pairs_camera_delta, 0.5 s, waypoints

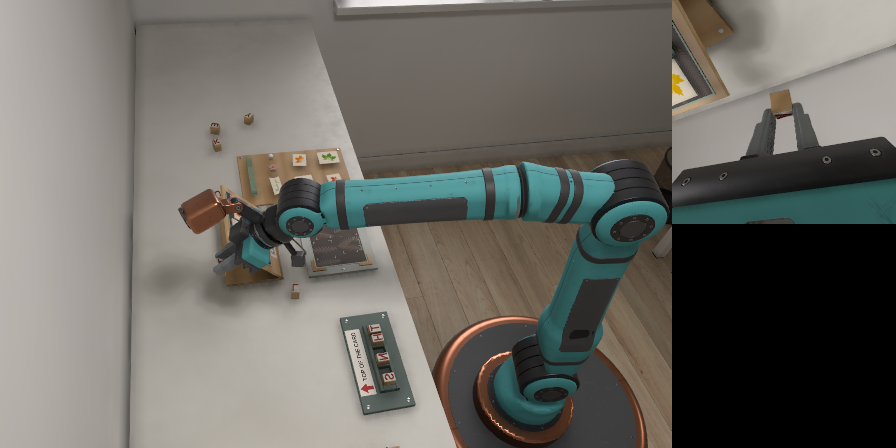R -223 74 1127, -73 46 51, 1 76 -65, 23. Base. Camera 1907, 8 -66 -75

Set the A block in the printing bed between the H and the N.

position x=+149 y=+65 z=+7 rotation rx=-3.0 ry=+25.0 rz=+28.3 grip=-23 | base forward=+0 left=+0 turn_left=+0.0
